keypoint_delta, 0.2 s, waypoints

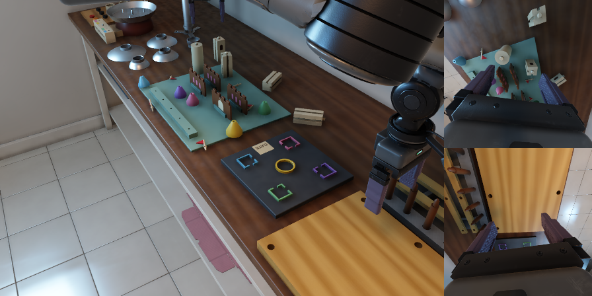R 287 527 532, 0 100 0, -80 0 -60, 94. L -73 527 1445, 0 100 0, 100 0 2, 94. Base. Camera 748, -2 61 79, 100 4 0

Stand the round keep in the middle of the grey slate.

R500500500 L493497501473500499525499500 B500500500
